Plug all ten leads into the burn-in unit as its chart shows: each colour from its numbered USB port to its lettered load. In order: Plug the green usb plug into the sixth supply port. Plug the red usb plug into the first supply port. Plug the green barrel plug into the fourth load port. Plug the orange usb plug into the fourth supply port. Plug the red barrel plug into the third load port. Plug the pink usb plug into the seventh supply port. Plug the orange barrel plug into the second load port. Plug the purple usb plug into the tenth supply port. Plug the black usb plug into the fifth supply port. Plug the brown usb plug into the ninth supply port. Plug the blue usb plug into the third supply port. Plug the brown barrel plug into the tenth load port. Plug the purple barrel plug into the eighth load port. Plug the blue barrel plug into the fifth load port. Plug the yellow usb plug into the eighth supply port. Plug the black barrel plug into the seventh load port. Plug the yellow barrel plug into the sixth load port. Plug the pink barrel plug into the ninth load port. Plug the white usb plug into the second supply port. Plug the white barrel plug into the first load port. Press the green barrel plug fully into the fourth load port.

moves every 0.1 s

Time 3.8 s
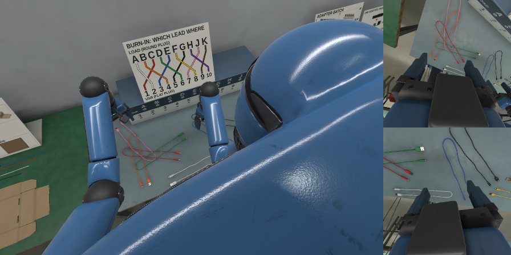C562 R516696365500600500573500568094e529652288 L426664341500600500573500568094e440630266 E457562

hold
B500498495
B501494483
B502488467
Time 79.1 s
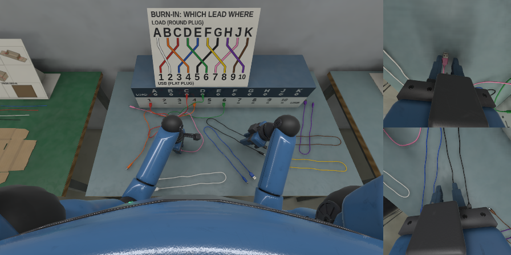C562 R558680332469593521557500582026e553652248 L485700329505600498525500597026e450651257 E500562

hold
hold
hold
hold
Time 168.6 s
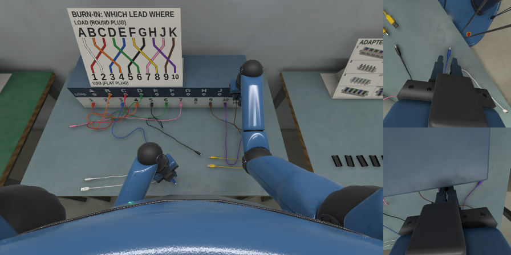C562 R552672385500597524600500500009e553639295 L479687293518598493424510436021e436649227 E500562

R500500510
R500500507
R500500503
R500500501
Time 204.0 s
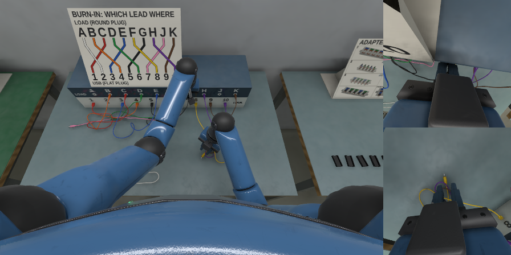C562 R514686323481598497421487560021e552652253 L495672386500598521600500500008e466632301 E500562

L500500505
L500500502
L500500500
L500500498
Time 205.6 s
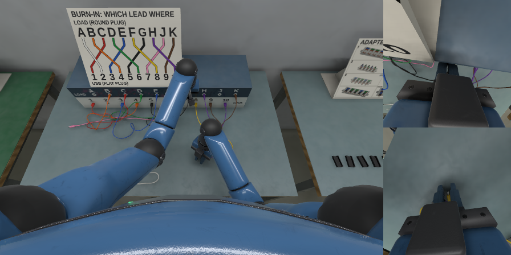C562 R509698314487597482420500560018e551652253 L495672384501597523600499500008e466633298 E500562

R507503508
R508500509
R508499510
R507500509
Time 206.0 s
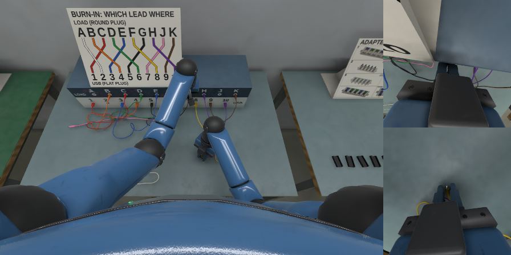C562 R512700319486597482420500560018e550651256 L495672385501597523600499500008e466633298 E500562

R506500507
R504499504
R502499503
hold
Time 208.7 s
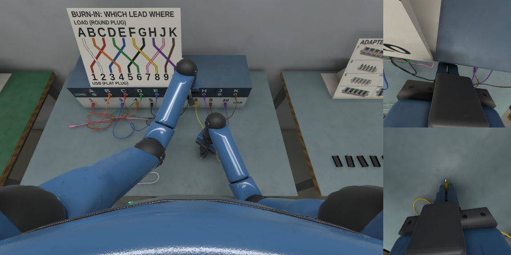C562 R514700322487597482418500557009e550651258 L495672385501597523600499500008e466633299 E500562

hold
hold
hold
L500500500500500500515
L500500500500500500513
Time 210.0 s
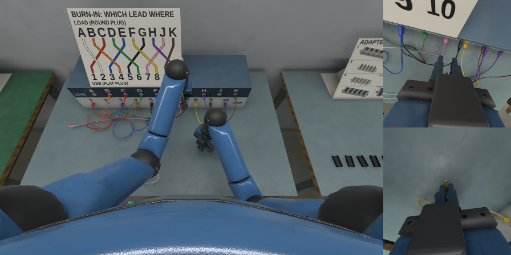C562 R509687327484599494431493572009e549651259 L486663374501597524600498506021e462639292 E500562

R486479515503528499500 L456487479504486497500
R486483515501529499500 L452491481504483496500
R486484516501529500500 L450493484504482496500
R485485516500529500500 L449495486504481497500
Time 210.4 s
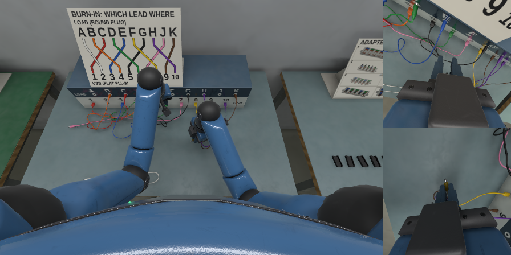C562 R504680332485599503463492592009e546650263 L468660366500595530596492527021e453645281 E500562

R485485517500529500500 L449496487503481498500
R485487518500529501500 L448498489502481498500
R485488518500529501500 L448500491501481499500
R484489519499529501500 L448501492500481499500
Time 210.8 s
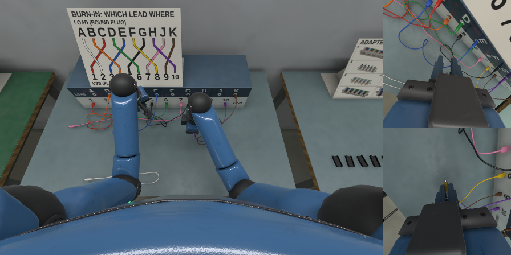C562 R496674341487599510512492599008e541648271 L442659361493594532582487556021e447648275 E500562

R484489519499529501500 L448501493500481499500
R485490520499529501500 L448503493499481500500
R485491520499529500500 L448504494499481500500
R485492521499529500500 L448504495498481500500
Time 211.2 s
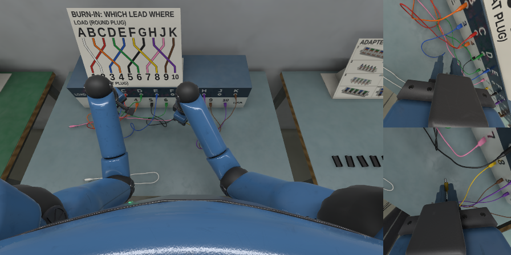C562 R489670350491599513554494584008e534644279 L419660358486595528562486577021e441648275 E500562

R485493521499529500500 L448505495497481500500
R486495522499529500500 L449506496497481500500
R486496522500529501500 L449508497496481499500
R486497523501528502500 L449509498495481499500
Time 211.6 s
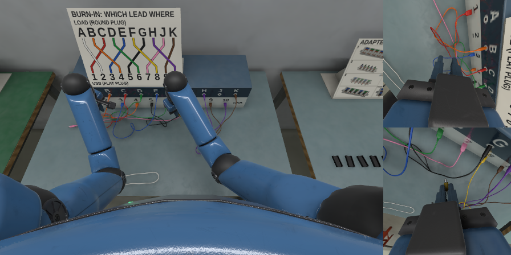C562 R484668359496599514582495557008e527638288 L399663356481596519540490591021e434645279 E500562

R488498523503528502500 L449509498495481499500
R489500523504529503500 L449511499494480499500
R489502524505528504500 L450513499494480499500
R490505526504523504500 L451514501495481499500
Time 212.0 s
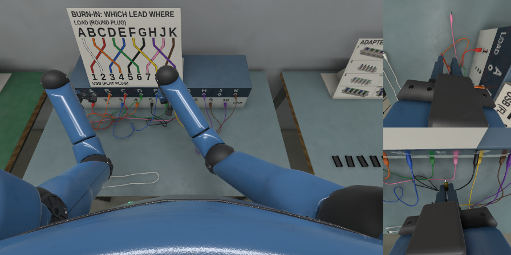C562 R478668371500598520599498513009e522633294 L374669355480598503508499600021e424640287 E500562

R492508527503517503500 L452516502497482500500
R495509523502510502500 L455519503499484501500
R498509517 L460522505500487502500
R500505508 L468522506501492502500
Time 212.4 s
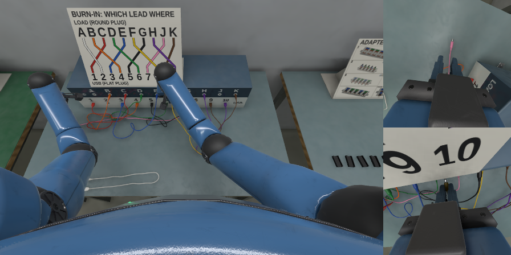C562 R476672379500597522600500500009e520627300 L356677356480598496486501599021e414632294 E500562

L477522507501496502500
L487520507
L494517506
L498509504
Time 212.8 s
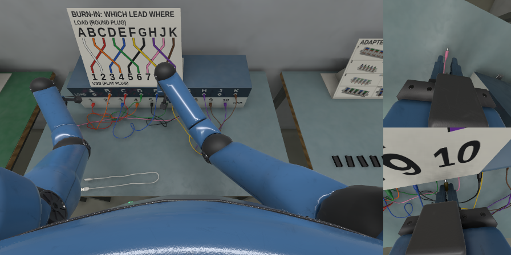C562 R476672380500597523600500501009e519627300 L349687359478598495483501598021e409628297 E500562

L500502502
hold
hold
hold
R500500503
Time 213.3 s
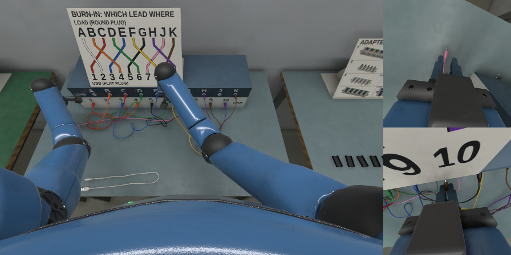C562 R476672380500597523600500501009e519627300 L349687360478597496483500599021e409628298 E500562

R500500505
R500499505
R500499505
R500499505
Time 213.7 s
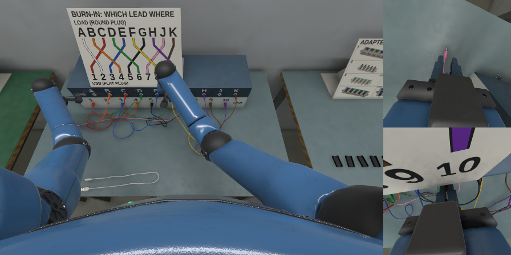C562 R476672382500597522600500501009e519625302 L349687360478597496483500599021e409628297 E500562

R500500505
R500500505
R500500506
R500500508
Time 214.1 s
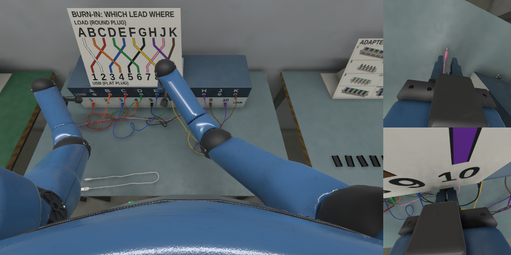C562 R476672383500598522600500501009e519624304 L349686360478597496483500599021e409628298 E500562

R500500509
R500500510
R500500508
R500500505 L500501501
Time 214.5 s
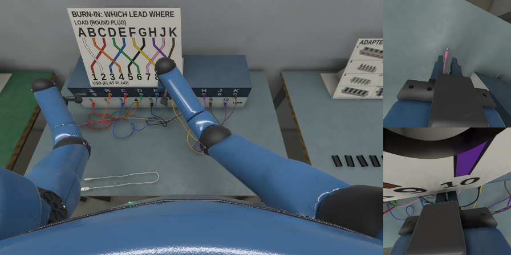C562 R476672385500598521600500501008e518622306 L349686360478597496483500599021e409628298 E500562

R500500503
R500500500
R500500498
R500500497
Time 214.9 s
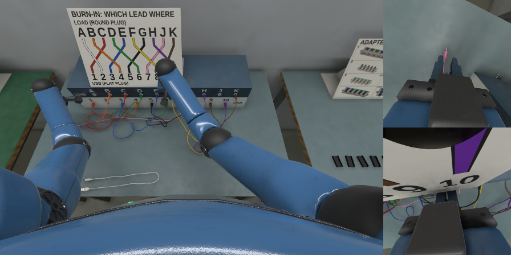C562 R476672384500597522600500501008e519624303 L349687360478597496483500599021e409628297 E500562

hold
hold
L500510498
L501520497
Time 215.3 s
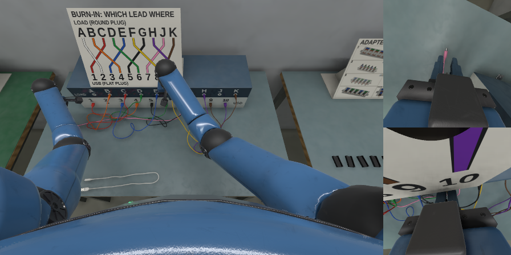C562 R476672384500597523600500501008e519624303 L349689359478597496483500599021e409628297 E500562

L501523497
L500520497
L500514498
L500510499501499500500
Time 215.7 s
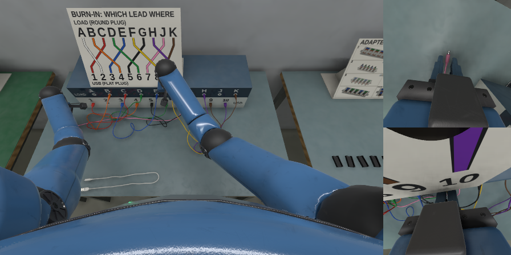C562 R476672384500597523600500501008e519624303 L349698358478597496483500599021e409628297 E500562

L500507499
L500504499
L501501500
hold
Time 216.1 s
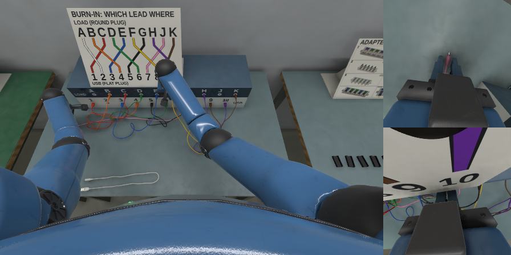C562 R476672384500597523600500501008e519624303 L349700359478597496482500598021e409627297 E500562

hold
R500500497499500500515 L500501499500500500479
R500500497499500500512
hold
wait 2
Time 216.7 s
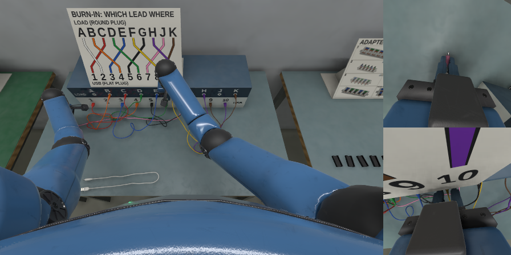C562 R476672384500597523600500501020e519624303 L349700359478597496482500598008e408627298 E500562

hold
hold
hold
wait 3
R499500501
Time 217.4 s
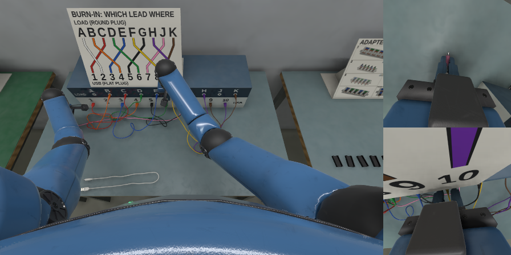C562 R476672384500597522600500501020e519624303 L349700359478597496482500598008e409627298 E500562

hold
hold
hold
R502492491 L503492493
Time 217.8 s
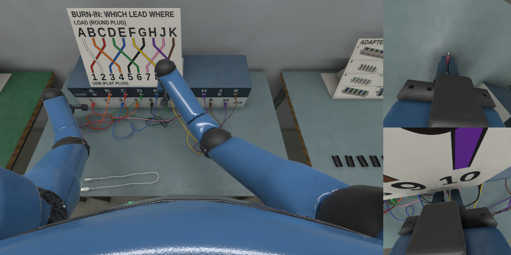C562 R476672383500597522600500501020e519624303 L349699358478598496482500598008e409627298 E500562

R506484482 L507483484500501500500
R514479474 L514476477500503500500
R524477471501500500500 L522471474500505499500
R534478471502500500500 L531471474499509498500
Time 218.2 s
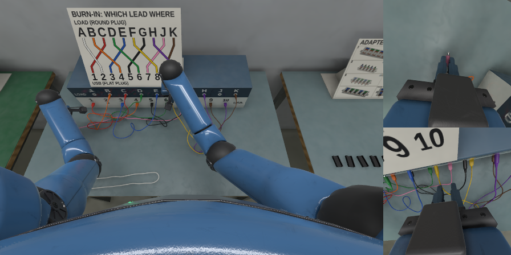C562 R484663372499597524600500501020e523632296 L357689349479598498488499599008e416637287 E500562

R541481473503501500500 L538473476499514498500
R545486477505500501500 L543477480499517497500
R547489481506500502500 L545479483499518497500
R549490483506500502500 L547482486501519498500
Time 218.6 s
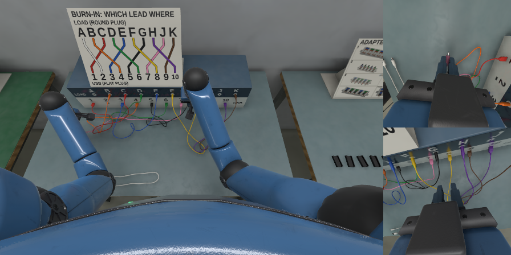C562 R503656363497595532600503501020e534642284 L376679340482598503514500599008e427645276 E500562

R551492484506500501500 L550484488502519499500
R552494485505500500500 L551486489503519501500
R552495487505501499500 L551488491505520501500
R553496489504501498500 L552490493505520501500
